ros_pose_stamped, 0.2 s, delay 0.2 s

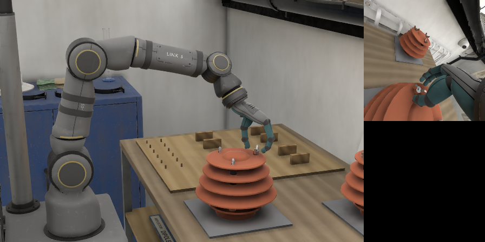R 504 -80 175, 0 0 -100, 67 -75 0, 33, tips 13 16 104, 20 62 105, 5 62 106. Base. Camera -31 -1295 628, 26 92 -28, 96 -28 -1
pose: {position: {x: 0.5042, y: -0.0802, z: 0.1745}, orientation: {x: 0.934, y: 0.357, z: 0.002, w: 0.001}}
gripper: {position: 0.0332}
thumb: {thumb_x: 0.0128, thumb_y: 0.0160, thumb_z: 0.1043}
index: {index_x: 0.0205, index_y: 0.0619, index_z: 0.1054}
middle: {middle_x: 0.0054, middle_y: 0.0617, middle_z: 0.1056}
base: {forward: 0.0000, left: 0.0000, turn_left: 0.000}

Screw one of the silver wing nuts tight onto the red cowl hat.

pose: {position: {x: 0.5066, y: -0.0781, z: 0.1702}, orientation: {x: 0.933, y: 0.360, z: 0.001, w: -0.002}}
gripper: {position: 0.0205}
thumb: {thumb_x: 0.0129, thumb_y: 0.0227, thumb_z: 0.1043}
index: {index_x: 0.0205, index_y: 0.0554, index_z: 0.1054}
middle: {middle_x: 0.0052, middle_y: 0.0556, middle_z: 0.1056}
base: {forward: -0.0001, left: 0.0002, turn_left: 0.000}
